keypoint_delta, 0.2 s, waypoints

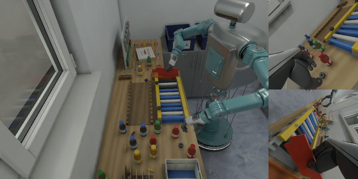R 192 886 1240, -48 87 13, -28 -1 -96, 2, tips 16 37 124, 22 53 126, 5 54 125. L 243 881 629, 0 100 0, 99 0 -17, 34, tips 15 -22 124, 21 -71 125, 4 -71 125. Base. Camera 1013, -6 65 75, 100 9 0

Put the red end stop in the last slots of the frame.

R502503498500500496502501504t501510497i499493497m500497498 L500500500496500501504500499t500500500i500500500m500500500 B500500500
